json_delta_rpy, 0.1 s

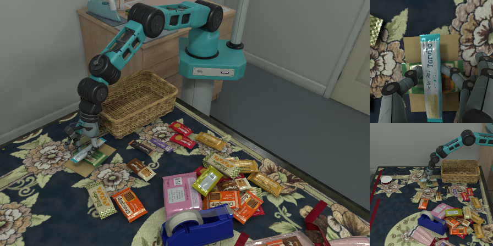R 589 -442 46, 31 -18 -93, -52 -85 -1, 24, tips 0 -19 122, 19 68 120, 0 19 123, -19 68 120. Camera 1338 -171 821, -76 7 -64, 3 100 7

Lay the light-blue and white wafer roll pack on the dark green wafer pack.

{"arm": {"position": {"x": -0.5, "y": -0.5, "z": -2.1}, "grip": 0.08}}
